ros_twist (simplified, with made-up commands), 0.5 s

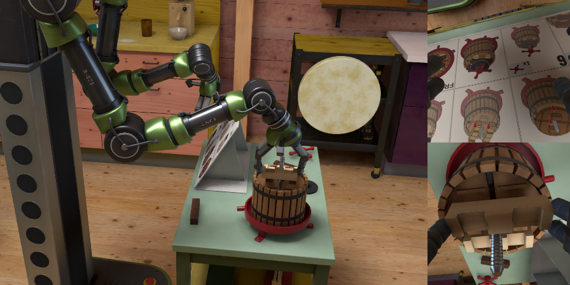R 598 -53 207, -2 19 -98, -100 -4 1, 92, tips 0 -53 145, 12 55 146, -12 55 147. L 338 300 185, 0 0 -100, 26 96 0, 106, tips 0 62 145, 12 -61 147, -12 -61 147. Base. Camera 606 -1233 856, -14 89 -44, 99 17 2

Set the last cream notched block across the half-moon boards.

right_twist: {linear: {x: 0.004, y: 0.000, z: -0.001}, angular: {x: 0.00, y: 0.00, z: 0.00}}
right_gripper: {position: 0.077}
right_thumb: {thumb_x: 0.000, thumb_y: 0.000, thumb_z: 0.000}
right_index: {index_x: 0.000, index_y: 0.000, index_z: 0.000}
right_middle: {middle_x: 0.000, middle_y: 0.000, middle_z: 0.000}
left_twist: {linear: {x: 0.000, y: 0.000, z: 0.000}, angular: {x: 0.00, y: 0.00, z: 0.00}}
left_gripper: {position: 0.106}
left_thumb: {thumb_x: 0.000, thumb_y: 0.000, thumb_z: 0.000}
left_index: {index_x: 0.000, index_y: 0.000, index_z: 0.000}
left_middle: {middle_x: 0.000, middle_y: 0.000, middle_z: 0.000}
cmd_vel: {linear: {x: 0.000, y: 0.000}, angular: {z: 0.000}}
